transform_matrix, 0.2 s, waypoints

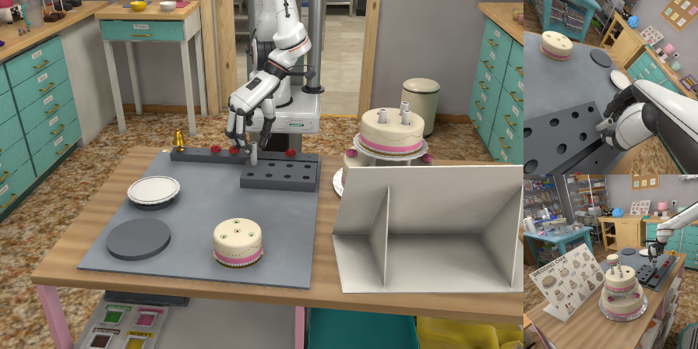R 566 9 98, 0 0 -100, 57 -82 0, 27, tips 21 42 177, 34 90 178, 9 91 178, -14 57 93, -31 55 84. Base. Camera 1763 181 694, -86 -11 -50, -12 99 -2
matrix: 0.819 0.574 -0.003 0.566 0.574 -0.819 0.004 0.009 0.000 -0.005 -1.000 0.098; gripper: 0.027; thumb: 0.021 0.042 0.177; index: 0.034 0.090 0.178; middle: 0.009 0.091 0.178; ring: -0.014 0.057 0.093; little: -0.031 0.055 0.084
base: 0.000 0.000 0.000

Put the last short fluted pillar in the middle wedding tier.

gripper: 0.016; thumb: 0.021 0.049 0.177; index: 0.034 0.086 0.178; middle: 0.009 0.086 0.178; ring: -0.014 0.058 0.093; little: -0.030 0.056 0.084
